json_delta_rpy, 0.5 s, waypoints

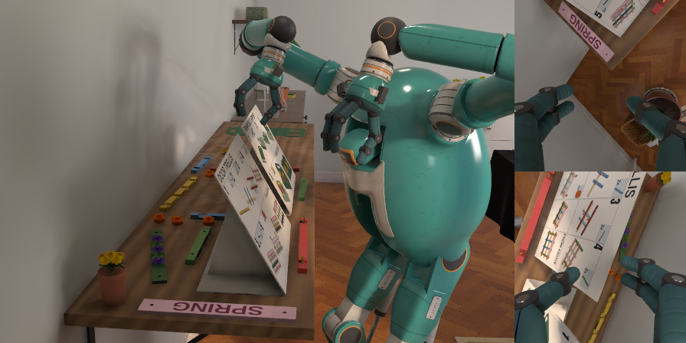R 411 -96 327, 40 14 -91, 92 -4 40, 49, tips 0 -33 145, 12 32 146, -12 32 146. L 400 339 329, 41 10 -90, -89 -14 -43, 64, tips 0 41 146, 12 -40 147, -12 -40 147. Base. Camera 986 1251 582, -39 -88 -27, -92 40 1

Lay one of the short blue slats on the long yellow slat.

{"right": {"position": {"x": 0.0, "y": 0.7, "z": 0.3}, "thumb": {"thumb_x": 0.0, "thumb_y": -0.5, "thumb_z": -0.4}, "index": {"index_x": 0.0, "index_y": 0.1, "index_z": -0.1}, "middle": {"middle_x": 0.0, "middle_y": 0.1, "middle_z": -0.1}}, "left": {"position": {"x": 0.0, "y": 0.4, "z": -0.5}, "rotation": {"roll": 0.1, "pitch": -0.1, "yaw": -0.2}, "thumb": {"thumb_x": 0.0, "thumb_y": 0.2, "thumb_z": 0.2}, "index": {"index_x": 0.0, "index_y": 0.0, "index_z": -0.7}, "middle": {"middle_x": 0.0, "middle_y": 0.0, "middle_z": -0.7}}, "base": {"forward": -6.0, "left": -41.9, "turn_left": 1.2}}
